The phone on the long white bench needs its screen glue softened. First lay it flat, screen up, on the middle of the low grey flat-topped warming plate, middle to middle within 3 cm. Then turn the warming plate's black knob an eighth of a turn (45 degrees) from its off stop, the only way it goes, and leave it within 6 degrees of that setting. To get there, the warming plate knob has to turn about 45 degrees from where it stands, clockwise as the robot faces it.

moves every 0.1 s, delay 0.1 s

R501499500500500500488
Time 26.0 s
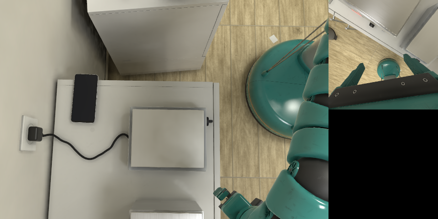C582 R542684217500600500431500572110e567618267

R492493503499500501500e491487505
R477484507496501502500e477472515
R462478514494503503500e471469523
R456478518493503503485e473481526
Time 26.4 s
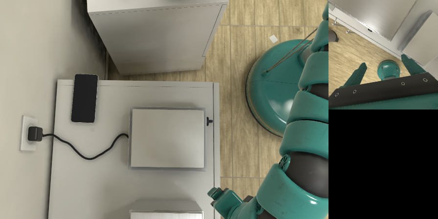C582 R533679220497600495432502573098e560609272

R453482519492503504470e475493528
R452487521492504505500
R452490524493504505485
R453493526493504505500
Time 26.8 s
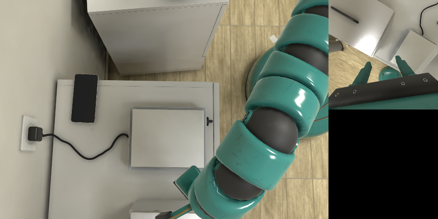C582 R514674228492599486435505576057e552608282

R454497527493504506485
R455501529493504507500
R457505532494505508484
R458507534494505508500
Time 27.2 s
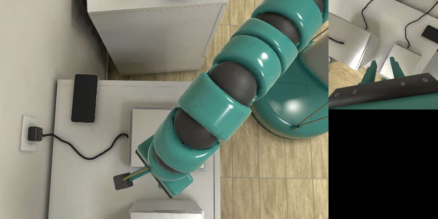C582 R492674242480595477440507580022e543614297

R459508535495505508487
R460509537495505509500e490518531
R462510539495505509500
R464510541496505510500
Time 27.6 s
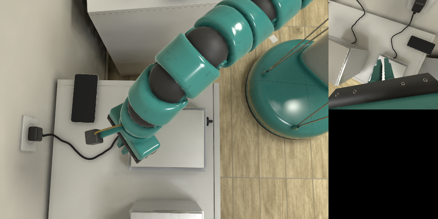C582 R474678257468590472445507583008e539621310

R466511542496505510500
R468511542496505511500
R469510545497505512503
R471509546497505512503
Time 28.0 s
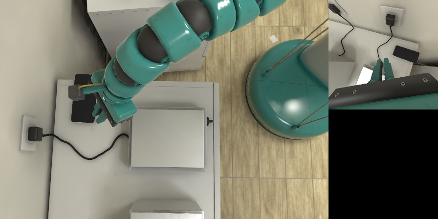C582 R461682273455584470450504586008e539629319

R471505546496505513503e504525527
R474503546495505513496
R478499541496505512500
R485499532497504509500
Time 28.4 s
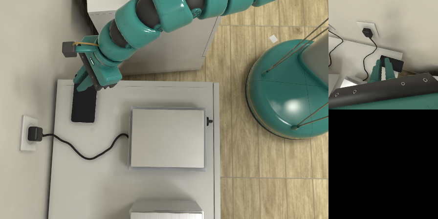C582 R448685293438573470456500590011e541640330

R491496519497503507500
R498499508
hold
hold
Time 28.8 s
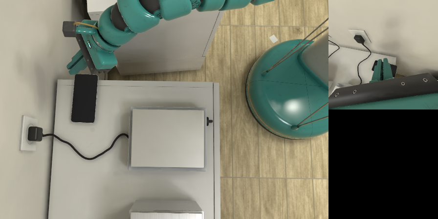C582 R445684300432567470459500591004e543646334

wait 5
R503497499
hold
hold
hold
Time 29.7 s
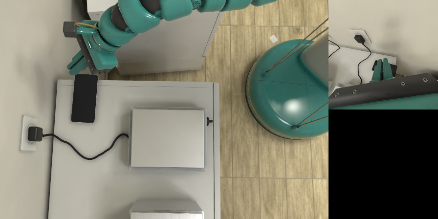C582 R445684300432567470459500591004e543646334

R502499500
R502503500e498503503
R502510500e497510503
R501517500e497517503
R501522500e498522502
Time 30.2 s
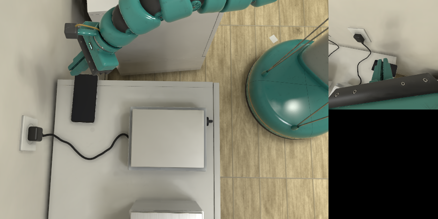C582 R445687300432567470459500591004e543650334

R502526500e498524502
R502524499e498522502
R501520500e498520502
R501516500e498518502
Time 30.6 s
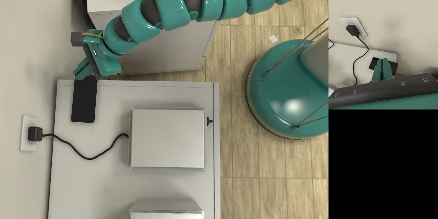C582 R445698300432567470459500591004e543658334

R502517500e498519502
R502519500e498521502
R501520500e498522501
R501519500e498520501
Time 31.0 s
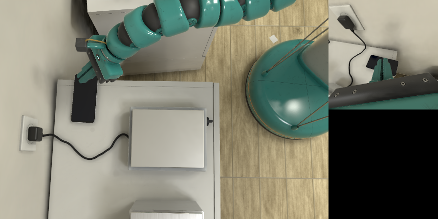C582 R445707300432567470459500591004e543669334

R501516500e498518502
R502518500e498519502
R502518500e498520502
R502514500e498519501
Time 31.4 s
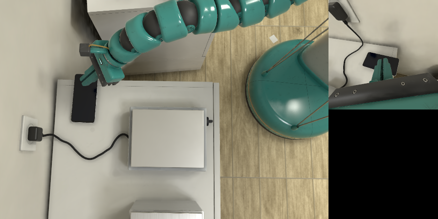C582 R445714300432567470459500591004e543675334

R501507500e498511501
Re498504501
hold
hold
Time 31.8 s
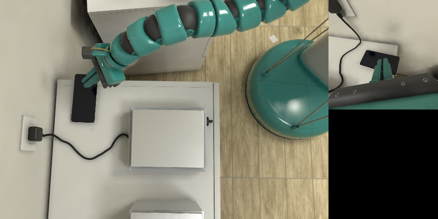C582 R445719300432567470459500591004e543681334

hold
R497508497
R492517495
R489522495
R490522496
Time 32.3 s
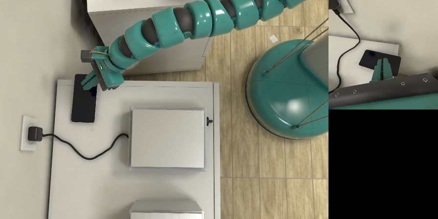C582 R442724299432567470459500591004e538680336

R494516498500500500500
R499510499
R502505501
hold
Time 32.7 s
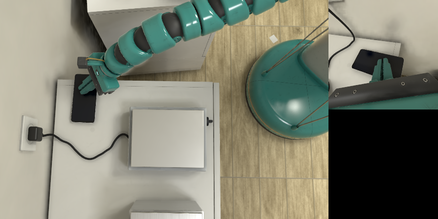C582 R439730298432567470459500591004e535679337

R502501500
R502501500
R509501499500502500500
R516501500500505500500
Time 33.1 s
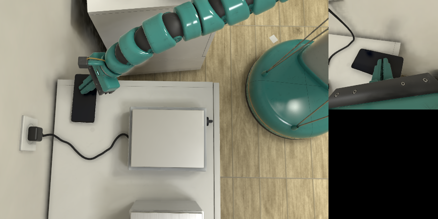C582 R440730298432567470459500591004e537682336

R520501501500507500500
R521501501501507500500
R522501501501508500500
R522501502501509499500
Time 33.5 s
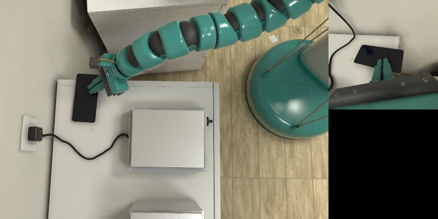C582 R447730298430566475467500594004e547689329

R522501502501508499500
R521500502501508500500
R518499502501507500500
R515500501501505500500
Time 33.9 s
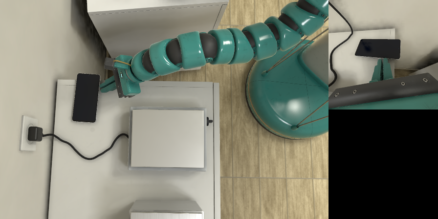C582 R457731299428567484479500598004e560696317

R507498502
R503499501
R501499500500501500500
hold
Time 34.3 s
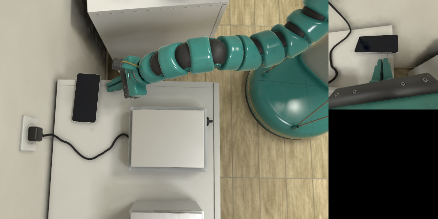C582 R460731300427567487482500598004e561696316

hold
R502488500500499500500
R502478500501497500512
R502480501502492498500
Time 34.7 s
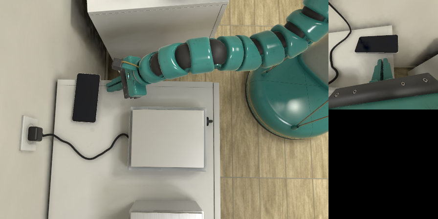C582 R460728299427567486481500598004e561694315

R501488502503486497523e488485514
R500492503503483497500
R502494502503482496517
R503495501503482496500
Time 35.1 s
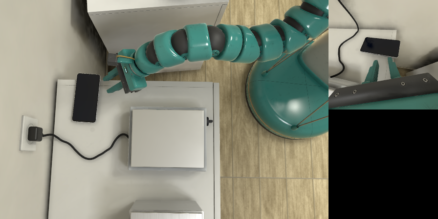C582 R460724300434571475462497592036e556689322

R503495501503482496511
R504497502503482495500
R503495503504483496511
R503494504504482496500
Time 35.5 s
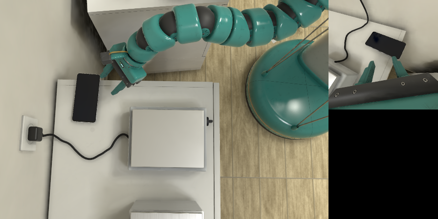C582 R460722301446576464439495579058e549683331

R504496503503482495510
R503495504503482496500e474474538
R505496504503482496512
R505495505503482496500
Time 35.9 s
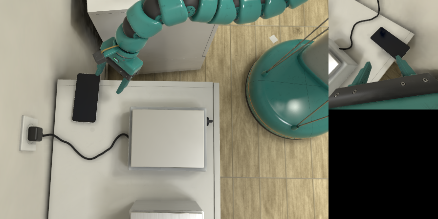C582 R461721302461581456420495560080e539674344

R504495506503483495510
R504495506503484495500
R503494505503485496504
R503495503502488497500
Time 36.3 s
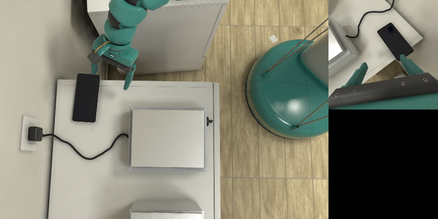C582 R462720303476585453409498541092e531664352

R502494502502492499500
R503498501501496499500
hold
hold
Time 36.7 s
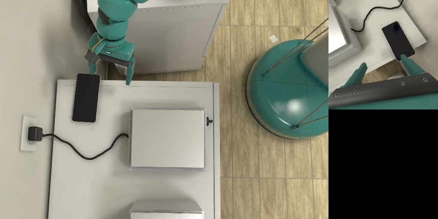C582 R463719304485586452404500529096e525658353

hold
hold
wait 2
R501498502
hold
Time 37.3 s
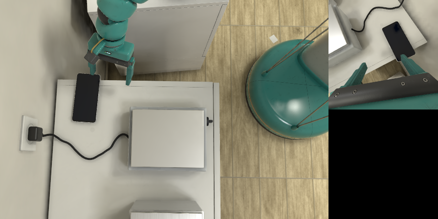C582 R463719304485587452404500529096e525658353

hold
hold
R497501497498502501514
R491503495496505503500
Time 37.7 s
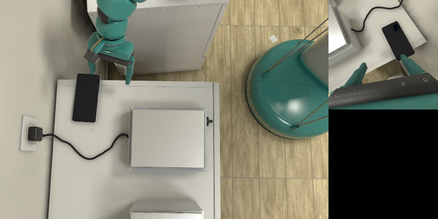C582 R462719305484586451405500530096e525659353

R485505491494508504500
R481505488492511504500
R478506488491512505500
R478507487490512506500
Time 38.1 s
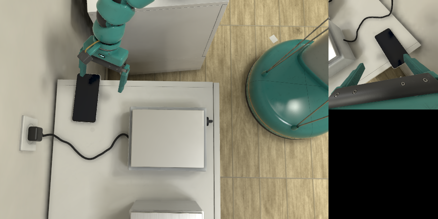C582 R453722300473579446410499543110e524664351

R477507488490513506500
R478508488490513505500
R482512489492510504500
R486515491494508504500
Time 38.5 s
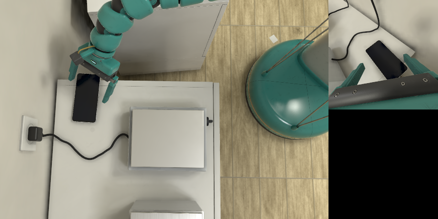C582 R444725296459570441418500557110e524668349

R492515495
R500515498500502501495
R507509499501500500500e499500498
R512501500501498500500e503499509
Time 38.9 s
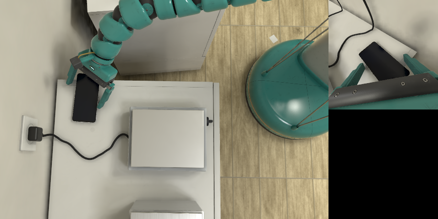C582 R441732294455567441421500561110e523671344

R515497501501497499500e504499511
R520498498502496498494
R524499499503494498487
R526499500503493498500
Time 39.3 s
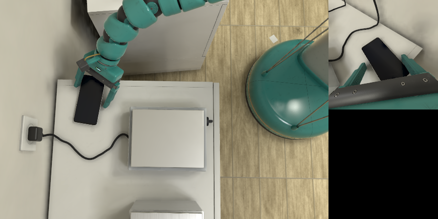C582 R449732293459570441417499556092e525668349

R525498499503493498496
R523498496503493497500
R519499496502494497500
R512499497501496498500
